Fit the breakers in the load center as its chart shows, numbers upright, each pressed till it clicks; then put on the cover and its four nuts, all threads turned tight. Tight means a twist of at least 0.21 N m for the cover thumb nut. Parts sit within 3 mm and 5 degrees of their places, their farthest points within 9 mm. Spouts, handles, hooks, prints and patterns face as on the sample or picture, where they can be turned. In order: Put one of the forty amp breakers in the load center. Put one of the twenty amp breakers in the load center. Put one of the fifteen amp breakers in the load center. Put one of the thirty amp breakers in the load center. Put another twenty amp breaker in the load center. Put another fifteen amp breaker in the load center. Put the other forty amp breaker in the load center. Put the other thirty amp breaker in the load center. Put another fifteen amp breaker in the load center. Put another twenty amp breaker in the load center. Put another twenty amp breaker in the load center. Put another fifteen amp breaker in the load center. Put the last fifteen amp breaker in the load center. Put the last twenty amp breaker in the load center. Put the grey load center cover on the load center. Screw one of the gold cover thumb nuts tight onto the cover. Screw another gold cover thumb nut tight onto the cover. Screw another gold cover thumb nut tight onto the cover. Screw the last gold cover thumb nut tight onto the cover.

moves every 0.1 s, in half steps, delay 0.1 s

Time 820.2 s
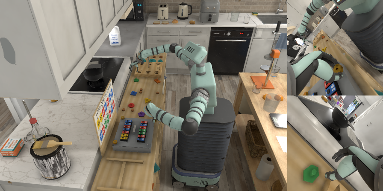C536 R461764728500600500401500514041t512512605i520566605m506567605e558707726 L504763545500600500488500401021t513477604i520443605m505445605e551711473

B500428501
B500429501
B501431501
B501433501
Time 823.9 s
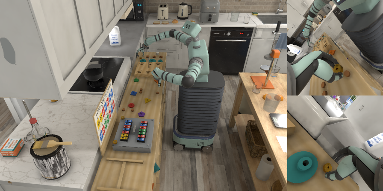C536 R474780841500600500401500513041t512512605i520566605m506567605e568715837 L519763655500600500489500401021t513477604i520443605m505445605e567711584

R501530502t500506500m500495500 L521496579500534500500
R501520502t500504500i500496500m500495500 L528496601500542500500
R503512501t500503500i500496500m500495500 L532496610500546500500
Rt500504500i500496500m500495500 L532496607502546499500
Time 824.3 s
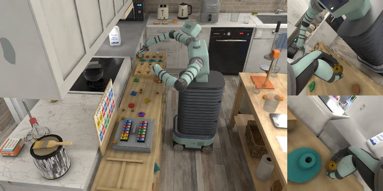C536 R474786841500600500401500513029t513518604i520561605m506561605e567718836 L523763672500600499466499406021t513477604i520443605m505445605e552723590

Rt500504500i500496500m500495500 L527496584502536499500
Rt500499500i500496500m500495500 L522498557501526502500
Ri500495500m499500500 L513498528
Rt500505499i500499500m499498499 L504496507502504499500
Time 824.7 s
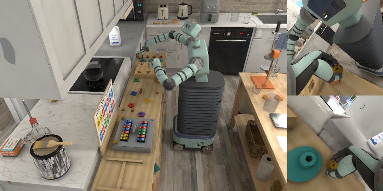C536 R474787842500600500401500513023t513520605i520556605m506556606e567718836 L528763691500600499440499420021t513477604i520443605m505445605e535731606

Rt501514497i499498499m499496498 L501498497502500499500
R501492497t502519495i499496498m500493497 L501498497
R502472499t501513497
R502448499
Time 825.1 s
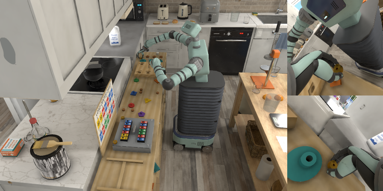C536 R474787842500600500401500513021t513522604i520556605m505556605e567718836 L528763692500600500439500421021t513477604i520443605m505445605e534731607

R503424498
R506408494500496500500e508458502
R519414474500482500500
R535432450500464500500
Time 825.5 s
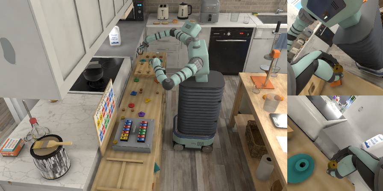C536 R474772841500600500401500511021t513522604i520555605m505556605e570711838 L528763692500600500439500420021t513477604i520443605m505445605e534731607

R555462425499442498500t501514496i499494498m500492497
R566486406499426498500t501516496m500491497
R571496399499420498500t501517495i499493498m499490496
R572500396499420498500
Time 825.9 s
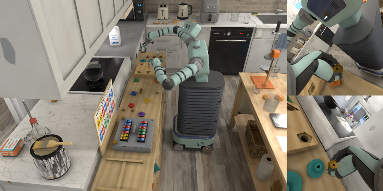C536 R485763826499600501404500471020t513522604i520555605m506556605e579707841 L529763692500600500439500420021t513477604i520443605m505445605e534731607

R572498396497420499500
R572498396497418499500
R572498396499418498500e486508497
R572498396499420498500e477508493
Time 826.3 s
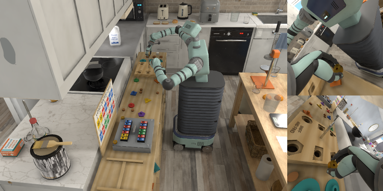C536 R498763807499600501432500426020t513522604i520555605m505556605e583708843 L528763692500600500439500420021t513477604i520443605m505445605e534731607

R572498396499420498500e468510490
R573498395499420498500
R572498393499420498500
R572500396499420498500
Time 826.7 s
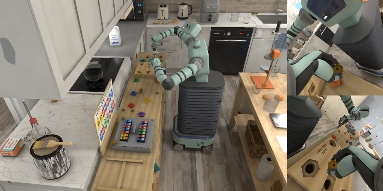C536 R516763781499600501494501400020t513522604i520555605m505556605e577709841 L528763692500600500439500420021t513477604i520443605m505445605e534731607

R570498397499420498500
R567498404499424498500 Lt500485495i499509497
R554498421499440498500
R539498445499458498500e450506463
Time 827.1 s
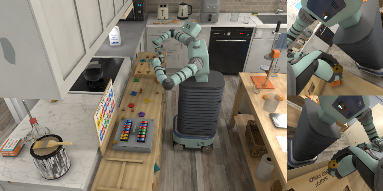C536 R531763759499600500552501415020t513522604i520555605m505556605e563714834 L528763692500600500439500420021t513477604i520443605m505445605e534731607

R522498472499478498500
hold
hold
hold
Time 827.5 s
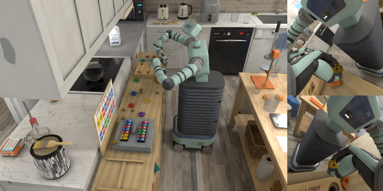C536 R536763752500600500568500427020t513522604i520555605m505556605e556714829 L528763692500600500439500420021t512477604i520444604m505445605e534731607

hold
Rt500517495
hold
R500496500 Lt502484495i499507498
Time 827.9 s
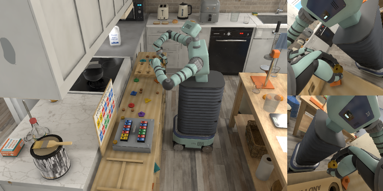C536 R536763752500600500568500426020t513522604i520555605m505556605e556714829 L528763692500600500439500420021t512477604i520444604m505445605e534731607

hold
R502498499
hold
hold
B500501500
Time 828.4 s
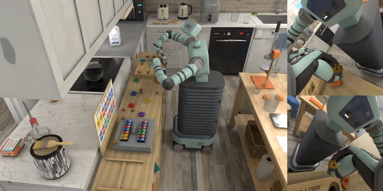C536 R536763752500600500568500426020t513522604i520555605m505556605e556714828 L528763692500600500439500420021t513477604i520443604m505445605e534731607

B500505500
B501511500
B501518500
B501524500
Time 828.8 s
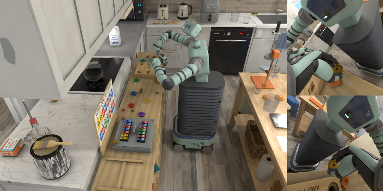C536 R536763750500600499568500426020t513522604i520555605m505556605e556714826 L528763690500600499439500420021t513477604i520443604m505445605e533731605

B502529500
R502496496 B502534500
B502539500
B503543500
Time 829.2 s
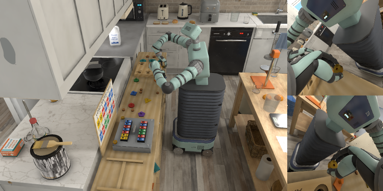C536 R533763737500600500568500426020t513522604i520555605m505556605e553714814 L526763677500600500439500420021t513477604i520443604m505445605e531731592

B503548500
B503553500
B503557501
B504560501
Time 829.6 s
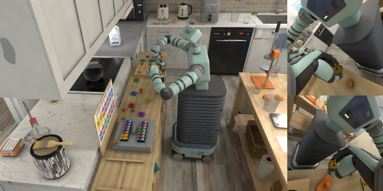C536 R529763717500600499568500426020t513522604i520555605m505556605e550714793 L522763657500600500439500420021t513477604i520443604m505445605e527731571

B504563500
B504565500
B504567500
B504569500
